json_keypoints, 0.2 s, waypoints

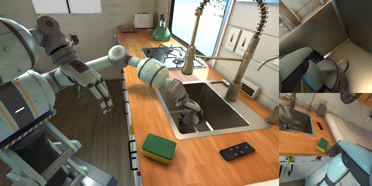R 447 76 1059, 1 0 -100, 100 -1 1, 96, tips 15 -11 123, 21 104 125, 4 105 125, -13 105 122. L 727 404 804, 0 0 -100, -85 -53 0, 86, tips 15 4 124, 21 -97 125, 4 -98 126, -13 -95 122. Camera 731 -194 1336, -36 75 -56, 90 44 1
{"right": {"points": [446.1, 75.5, 1178.7, 389.0, 76.8, 1058.2, 505.0, 75.3, 1059.1], "thumb": [15.0, -10.8, 123.4], "index": [21.1, 104.5, 124.6], "middle": [3.9, 105.2, 125.3], "ring": [-12.5, 105.4, 121.7]}, "left": {"points": [726.9, 404.1, 923.7, 681.9, 375.8, 803.6, 772.2, 431.8, 803.7], "thumb": [14.7, 3.7, 124.2], "index": [21.1, -97.0, 125.4], "middle": [4.1, -98.1, 125.6], "ring": [-12.7, -94.7, 121.6]}}

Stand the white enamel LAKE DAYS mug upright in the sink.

{"right": {"points": [448.2, 72.3, 1173.7, 399.6, 82.6, 1052.8, 503.2, 75.2, 1055.1], "thumb": [15.0, -1.2, 124.5], "index": [21.1, 94.7, 125.2], "middle": [3.9, 95.0, 125.3], "ring": [-12.5, 95.6, 121.7]}, "left": {"points": [727.6, 404.0, 923.9, 682.2, 375.4, 803.9, 773.3, 431.9, 803.9], "thumb": [14.7, 4.3, 124.3], "index": [21.1, -98.2, 125.4], "middle": [4.0, -99.3, 125.6], "ring": [-12.6, -95.8, 121.7]}}
